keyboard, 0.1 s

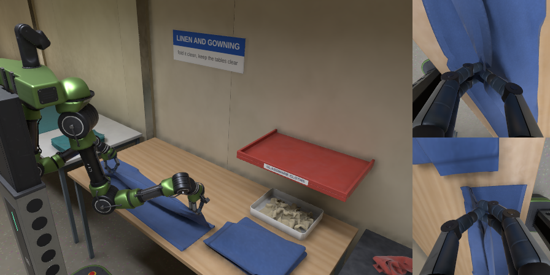R -24 942 1178, 11 98 13, -66 17 -73, 0, tips 0 -1 144, 12 3 148, -12 0 145. L -560 998 1628, 7 99 8, 94 -9 32, 0, tips 0 6 146, 12 -5 148, -12 -5 147. Base. Camera 1107, 1 43 90, 100 -1 0

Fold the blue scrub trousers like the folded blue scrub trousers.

R> a4 f6 s5 L> a3 f3 s3
